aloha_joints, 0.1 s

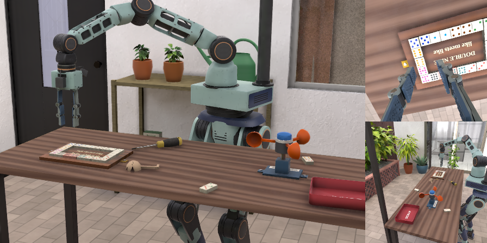R joints 50 61 44 66 -41 68 -23, 587 -303 129, 0 -1 -100, -27 96 -1, 46. Torso joints 385. Base. Camera 1825 1140 590, -78 -58 -24, -60 80 0
[0.875, 1.058, 0.761, 1.145, -0.714, 1.185, -0.404, 0.33, 0.385, 0.000, 0.000, 0.000]

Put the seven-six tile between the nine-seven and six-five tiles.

[0.910, 0.982, 0.778, 1.227, -0.684, 1.194, -0.393, 0.33, 0.385, 0.000, 0.000, 0.000]
